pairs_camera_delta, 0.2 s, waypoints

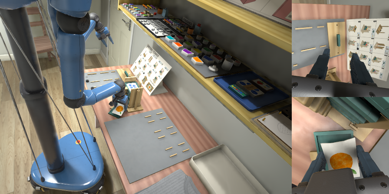R -178 72 1290, -6 64 77, 93 32 -19, 68. L -289 -423 1429, 33 54 77, 92 -39 -11, 46. Base. Camera 954, 17 -75 -64

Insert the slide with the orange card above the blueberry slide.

R: position x=-7 y=-4 z=+3 rotation rx=-0.5 ry=+4.7 rz=+2.5 grip=-1 | L: position x=+0 y=+0 z=+1 grip=+1 | base forward=-1 left=-1 turn_left=+0.0
